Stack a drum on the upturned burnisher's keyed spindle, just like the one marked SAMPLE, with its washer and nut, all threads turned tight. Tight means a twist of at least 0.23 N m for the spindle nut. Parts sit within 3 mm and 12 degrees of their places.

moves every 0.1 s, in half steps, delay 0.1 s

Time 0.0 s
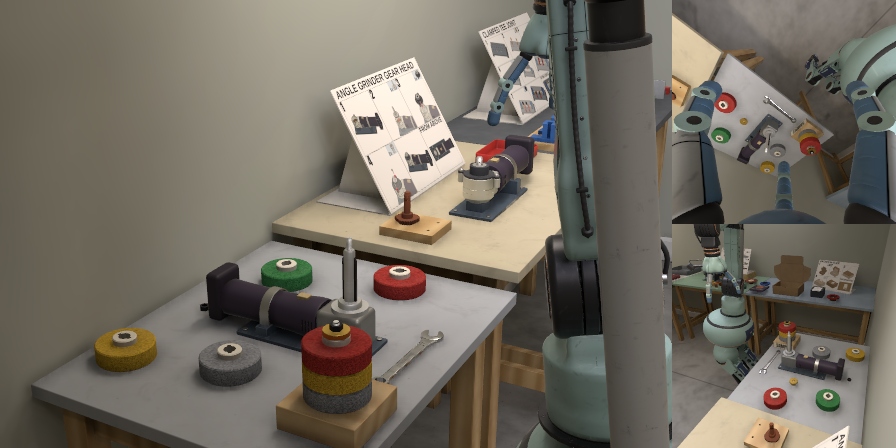C521 R579584580501600499465500406142t500418647i571541647m429541647e563515495

hold
B501498499
B504493496
B507486491
B511480487
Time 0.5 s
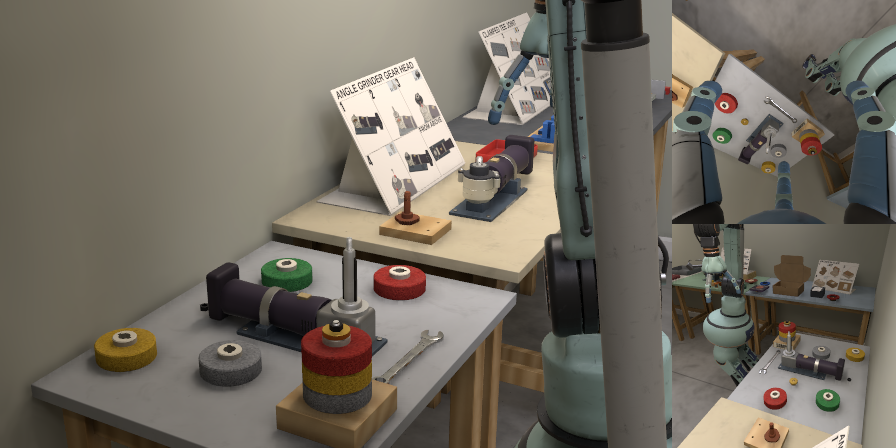C521 R580584582501600500464500407142t500418647i571541647m429541647e563515496

B514474484
B516470482
B517467480
B518465479
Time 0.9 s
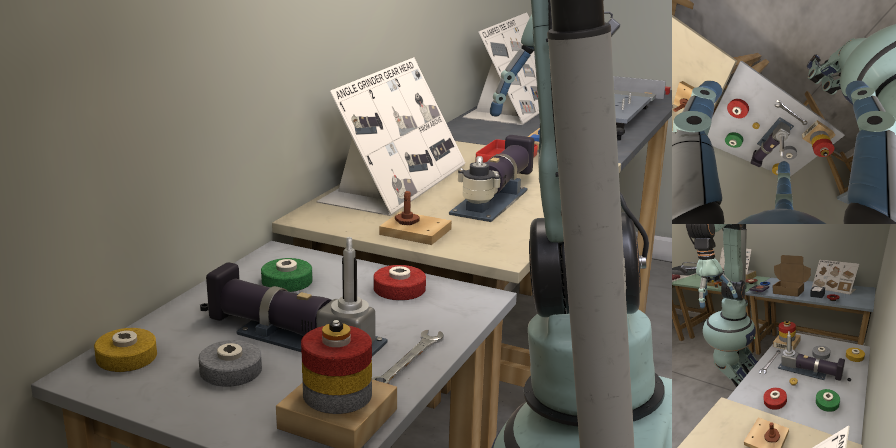C521 R583584595501600499459500409142t500418647i571541647m429541647e562515508

B517466480
B516468481
B515472482
B513477485
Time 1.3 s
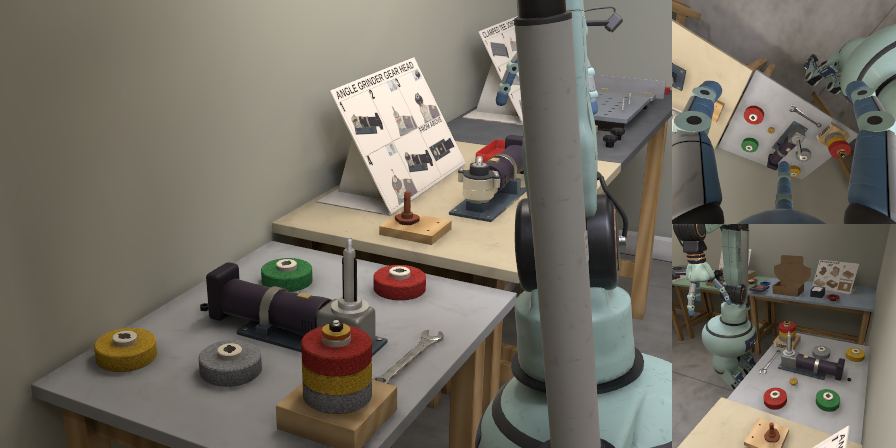C521 R587584609501600499454500411142t500418647i571541647m429541647e562515525

B510482489
B506488493
hold
hold
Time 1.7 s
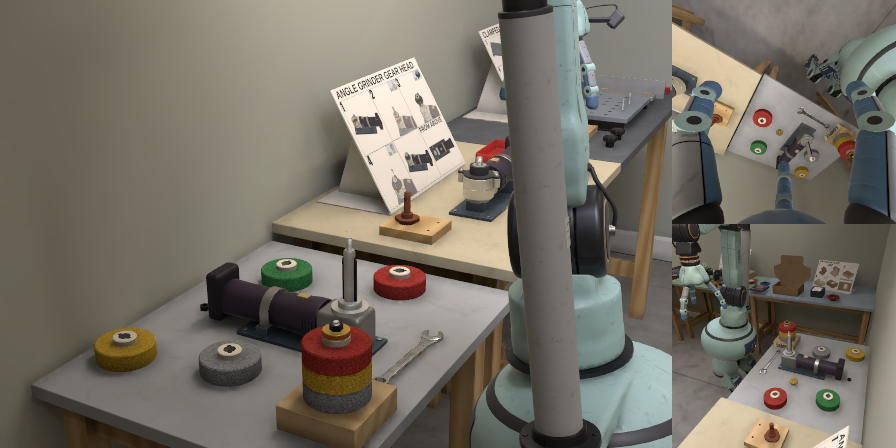C521 R591584618501600499451499413142t500418647i571541647m429541647e562515535

hold
hold
hold
hold
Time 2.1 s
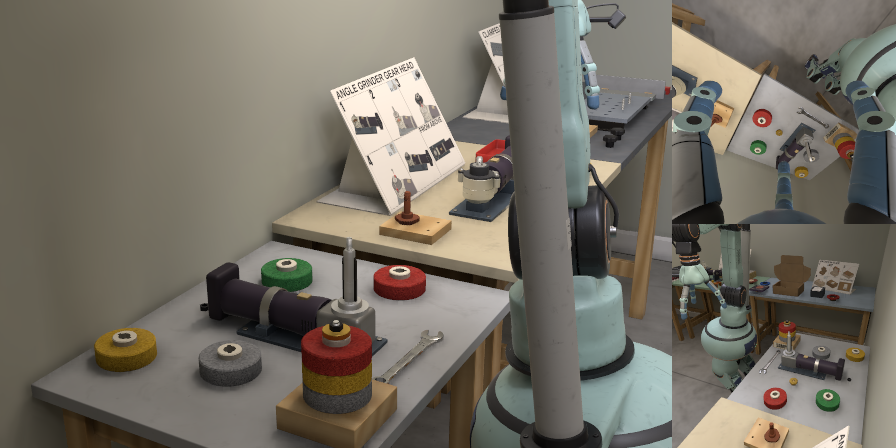C521 R591584617501600499451500413142t500418647i571541647m429541647e562515535

hold
hold
R483500495500510500500t500511500i491495500m509495500
R462500487501520502500t500512500i490494500m510494500
R442502478502524501500t500507501i497498501m503498501
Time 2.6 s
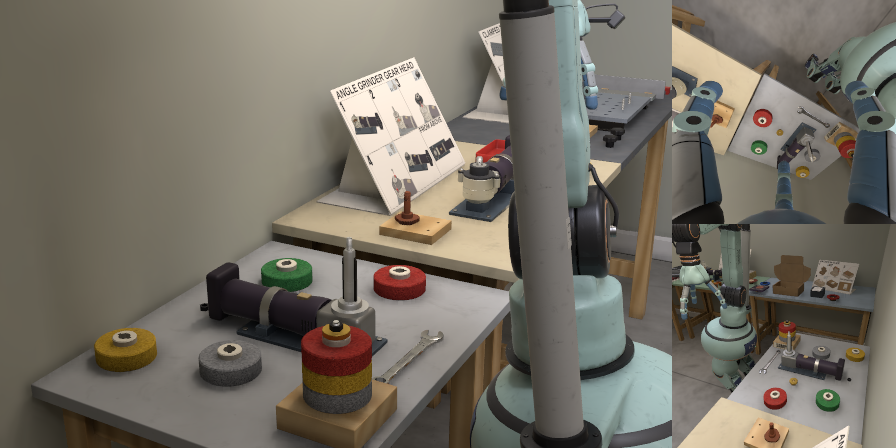C521 R589584617501600499448500414142t500421647i568539647m432539647e561515534

R425506471500526500500t500513502i482490503m518490503
R413512470499530502500t500499499i498499499m502499499
R405520467499534502500t500498498
R404530465499536502500t500501499i498499499m502499499
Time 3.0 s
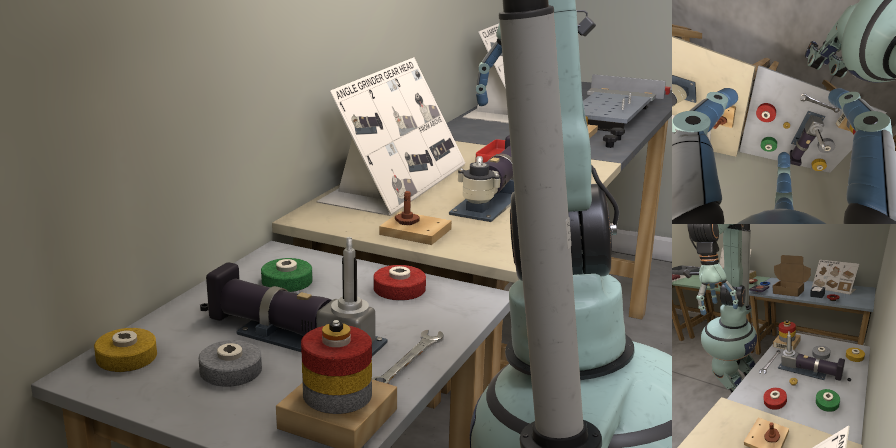C521 R574586611501600500432500426111t500435648i554531649m446531649e559514525

R406540466499536502500t500519501i477486500m523486500
R411546469499538502500t500499500i503501499m497502499
R411550469499542504500
R411552469499544504500
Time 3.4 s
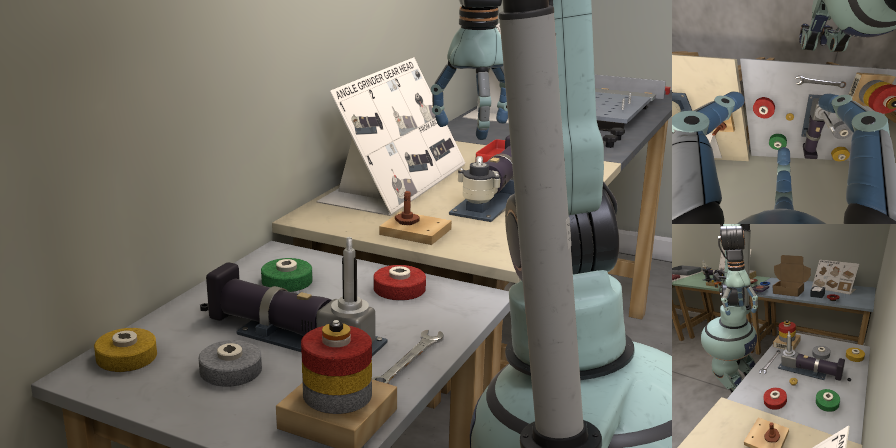C521 R553594604501600500415501448094t500441648i546526648m454526648e560514518

R411554469499544502500i506504499
R411554469499544502500m498501500
R411554469499546502500
R411554469499548504500
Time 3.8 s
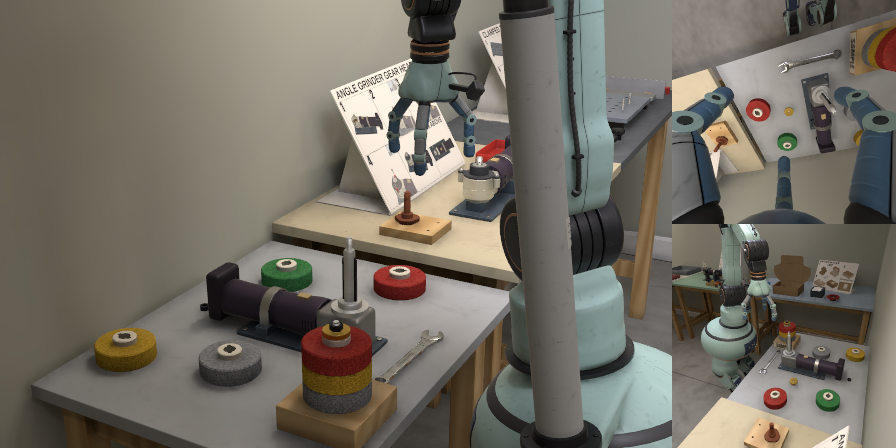C521 R534605597501600500402501478123t500431647i560534647m440535646e562514520

R411552469499546504500
R413552470499546502500
R411554471499546502500
R409554471499546504500
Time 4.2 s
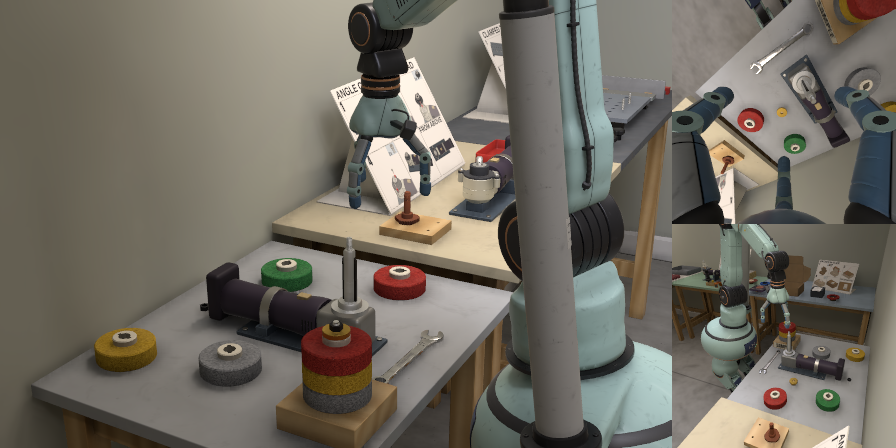C521 R515617591501600501401501513123t500431647i560535647m440535647e560514527

R411552471497546503500
R411554469498546501500
R413554470499542502500
R409554469499542502500
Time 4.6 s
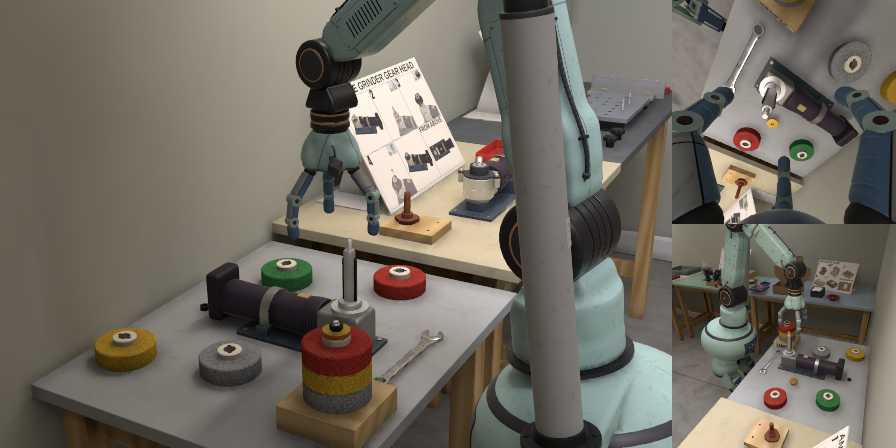C521 R495628584501600500411501546123t500431647i560535647m440535647e549517536

R409554471499542502500
R411554471499538502500
R411556471499536502500
R418562473499534502500
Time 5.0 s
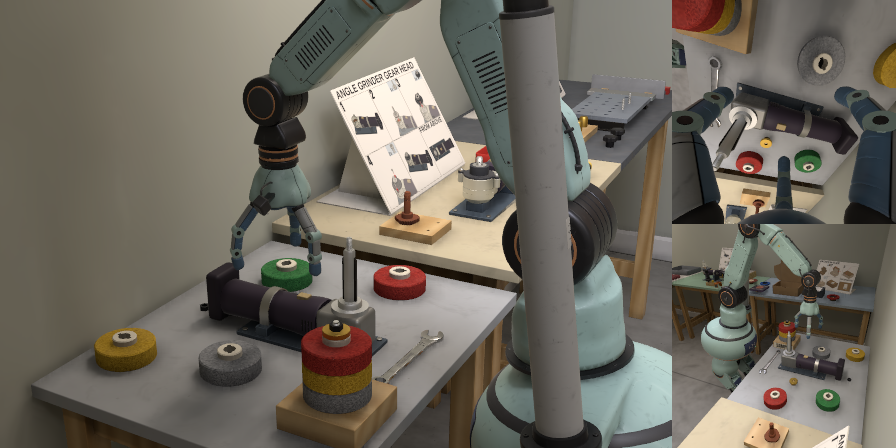C521 R476640577501600500430501571123t500431647i560535647m440535647e535524542

R424572475499534504500
R443580481499530502500
R462584489499526502500
R480574496501520502500
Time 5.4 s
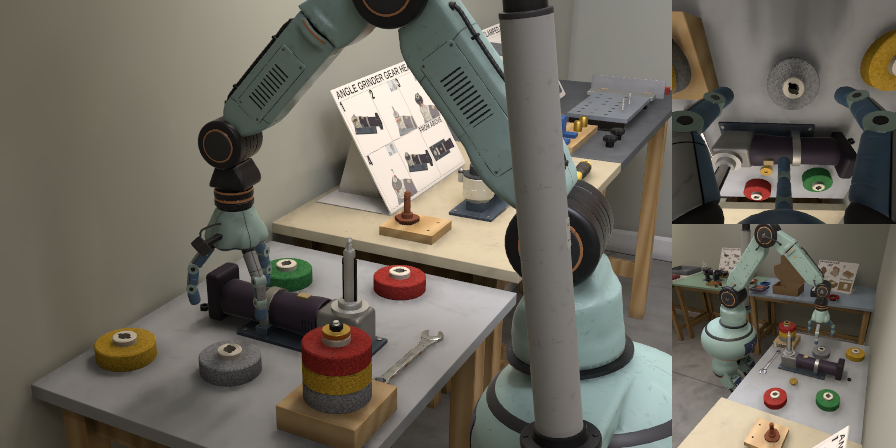C521 R460655571501600500449501586123t500431647i560535647m440535647e519533545

R492556500501514502500
R498536499499508502500
R500518500
R501508502
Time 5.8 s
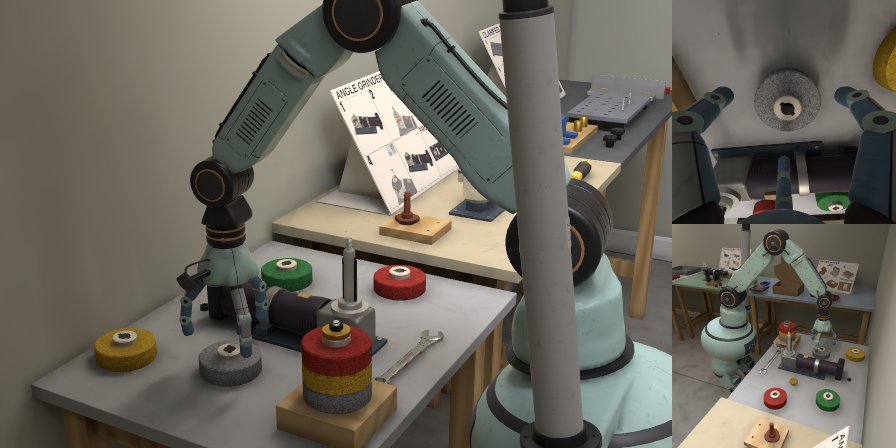C521 R457668571500600500459500591123t500431647i560535647m440535647e511540548

hold
hold
hold
R498502499t500506500i496498500m504498500
R496506499
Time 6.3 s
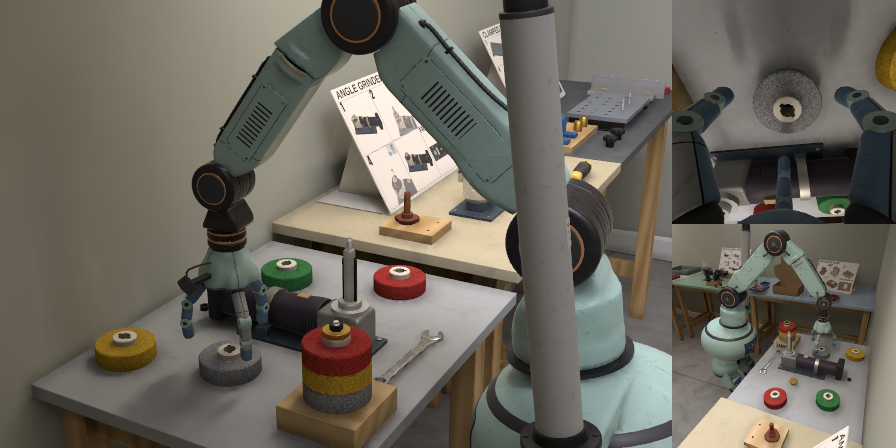C521 R458669571500600500460500591123t500431647i560535647m440535647e511540548

R496508501500502500500i496498500m504498500
R496510501i496498500m504498500
R498510501
R498510499i499500500m500499500
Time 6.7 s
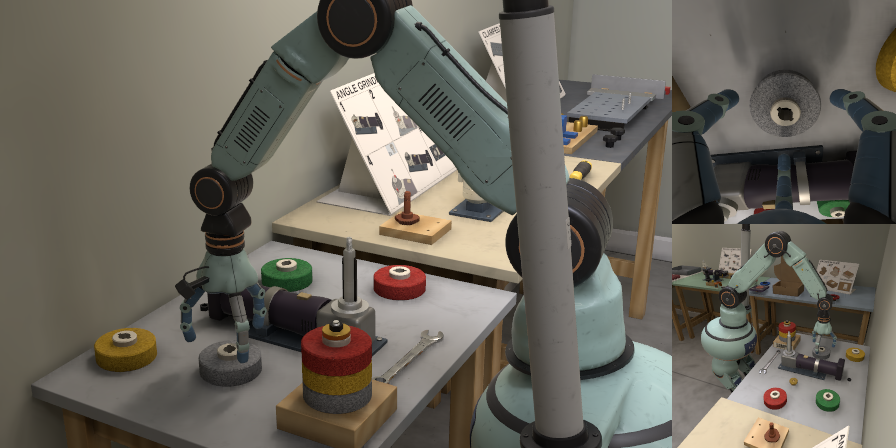C521 R457670571500600500460500592112t500436647i555532647m445532647e510542548

R498510499t500505501i490494501m509494501
R498510499t500501500i500499500m500499500
R498510499500502500500t500506500i492495500m509495500
R498510499t500498499i504502499m497502499
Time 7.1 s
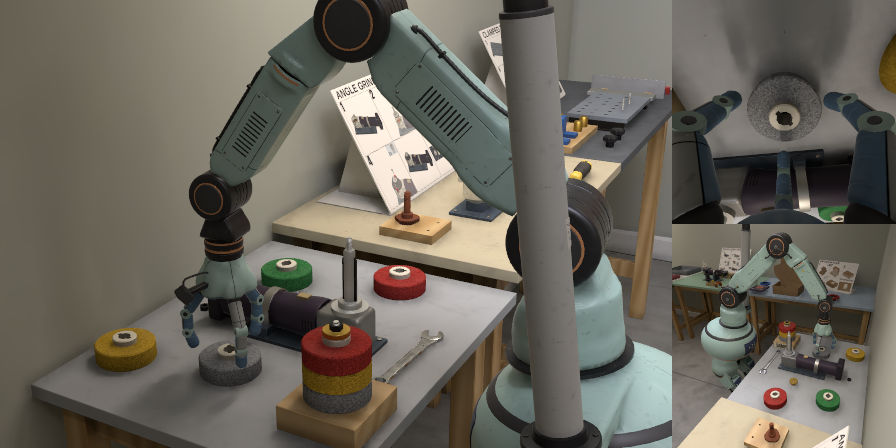C521 R456673571500600500460500592103t500439647i551529647m449529647e509543549

R500512500
R500512500i505503500
R500510500
R499510502
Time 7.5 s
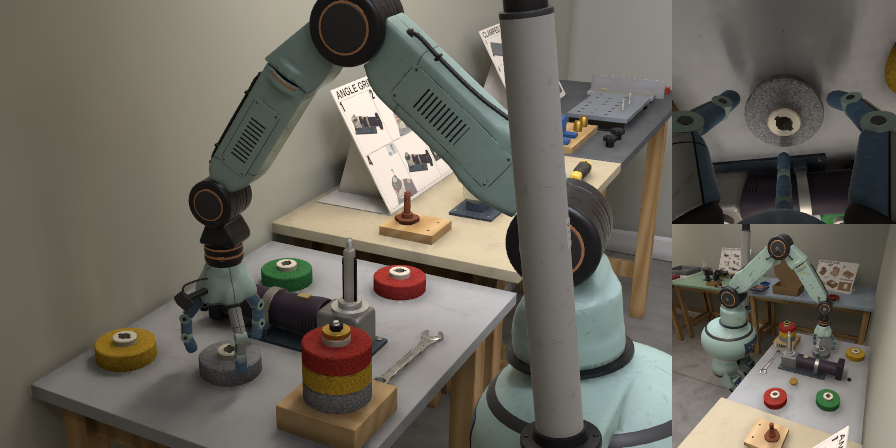C521 R456675571500600500461500592107t500438646i553530646m447530646e507545549

R499510502m499501500
R500510500
R500510500
R500510500
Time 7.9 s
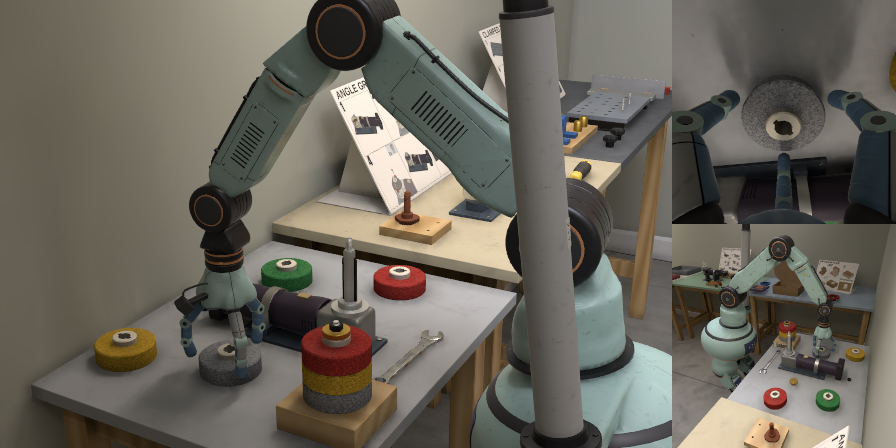C521 R456677571500600500461500592109t500437646i554531647m446531646e506546550

R500508500
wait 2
R500500500
hold
Rt500506500i496498500m505497500
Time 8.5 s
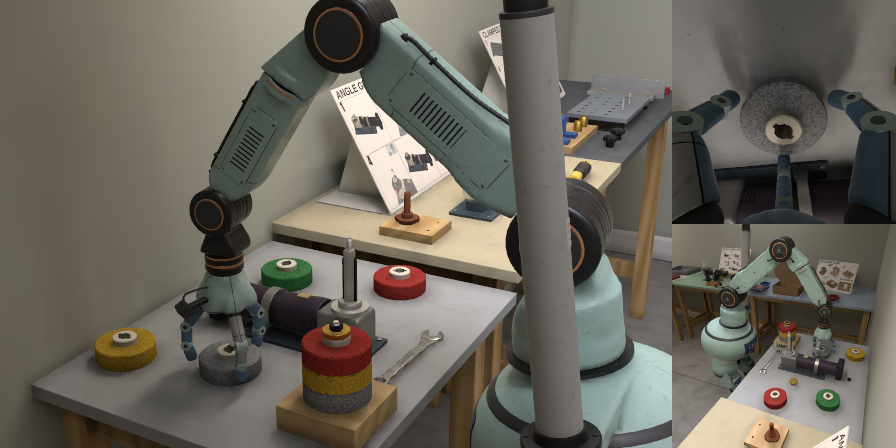C521 R456679571500600500461500592109t500437646i554531647m446531646e506547550

hold
Ri496498500m505497500
Ri496498500m505497500
Ri496498500m505497500
Rt500502500i496498500m501500500
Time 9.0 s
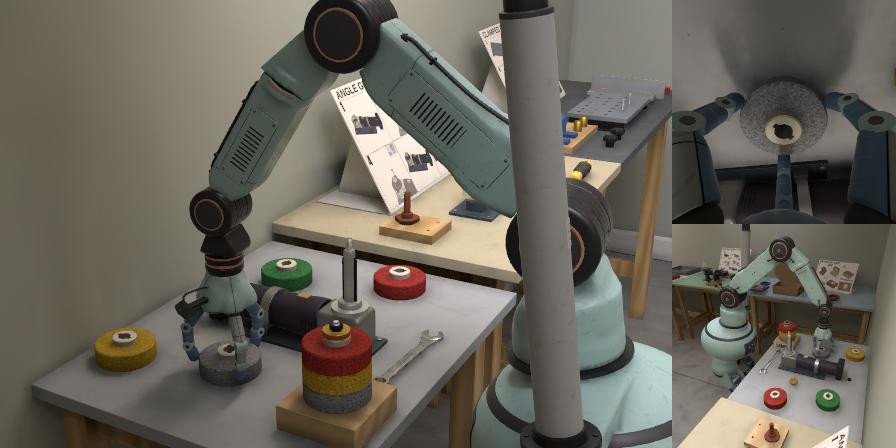C521 R456679571500600500461500592097t500443646i549528647m452528646e506547550

Ri495497500m506497500
Rt500512500i483490499m517490499
Rt500521498i472484495m529483495
Rt500524498i469483494m531482494
R500494500m530483493
R500484500i470484494
R502466501502500501500
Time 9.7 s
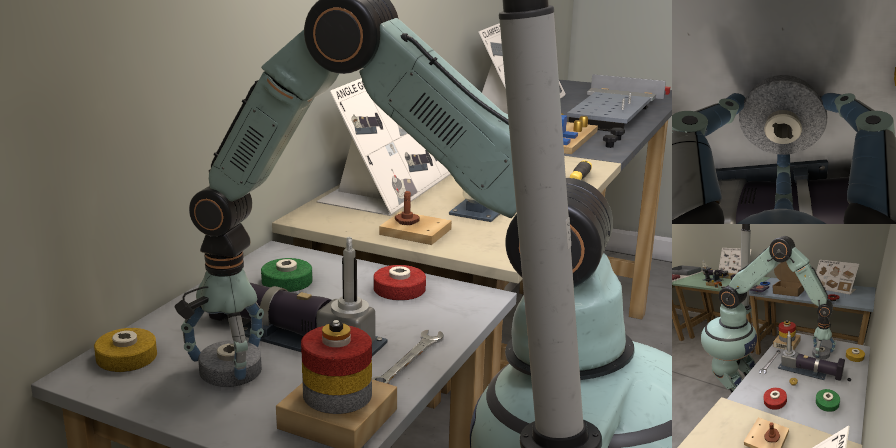C521 R456678571500600500461500592093t500445647i547526647m454526647e506547550

R506448502
R516430511500496500500
R529418521500488500500
R541414531500478500500
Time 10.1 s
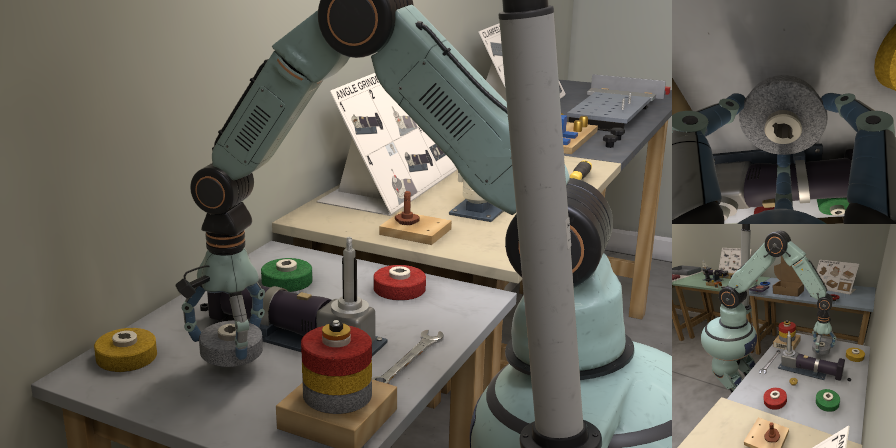C521 R457668572500600500460499592093t500445647i547526647m454526647e512540548

R549420538501472498500
R552426543501466498500
R556430544500460500500
R559430547500456500500
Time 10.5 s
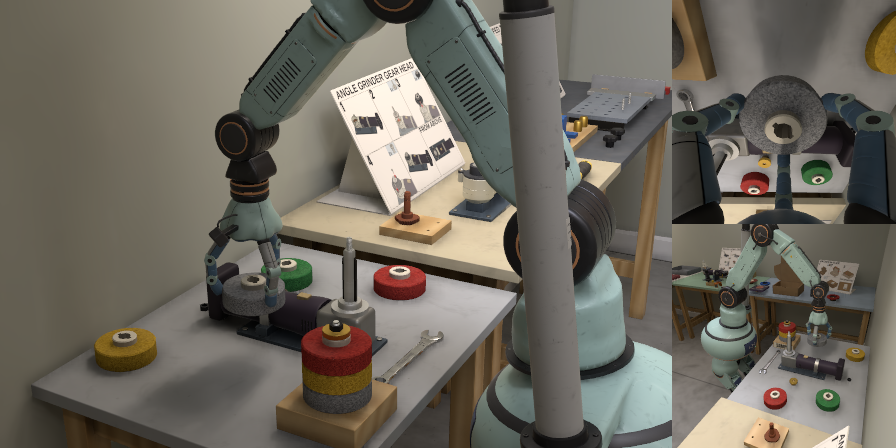C521 R468650580499600501442499582093t500445647i547526647m454526647e525530547

R559430547501456498500
R558432544501456498500
R558436544501456498500
R555446539501458498500
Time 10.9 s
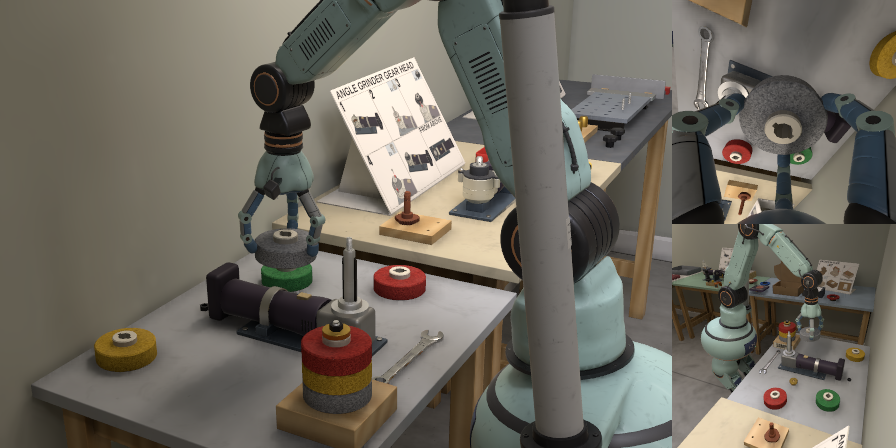C521 R480635590499600500419499558093t500445647i547527647m454526647e538523544

R547462531501464498500
R535480521501472498500
R523492513501480498500
R513498506501488498500
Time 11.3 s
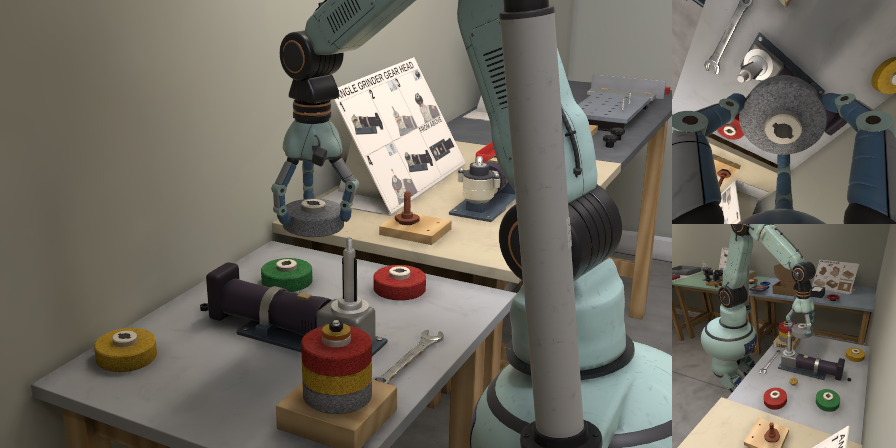C521 R491626597499600500406499534093t500445647i547527647m454526647e544520542

hold
hold
R500498500
hold
Rt500522497i469485494
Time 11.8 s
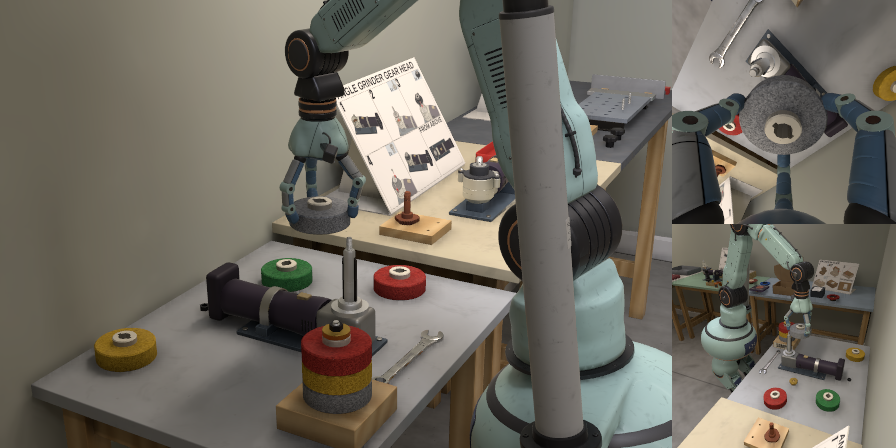C521 R492625597500600500404500529093t500445647i547527647m454526647e545520542

R500500500
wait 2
R512500489
R525502478
R536500471
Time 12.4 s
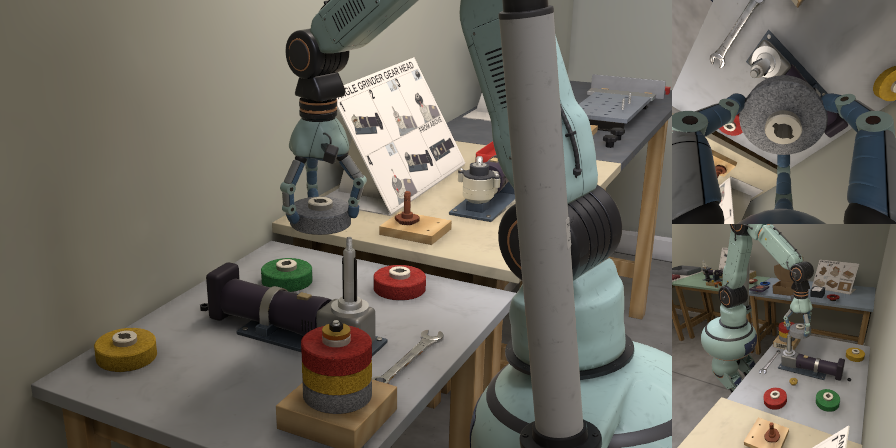C521 R493626597500600500404500529093t500445647i547527647m454526647e546519541

R541502466
R539512466
R534524470
R520530483
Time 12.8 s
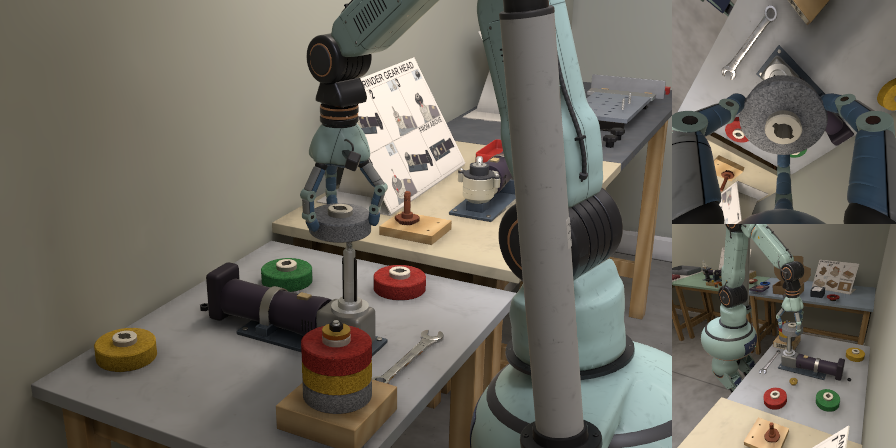C521 R502627590500600500404500529093t500445647i547527647m454526647e552517535

R506532495
R500526500
R500516500
R500508500
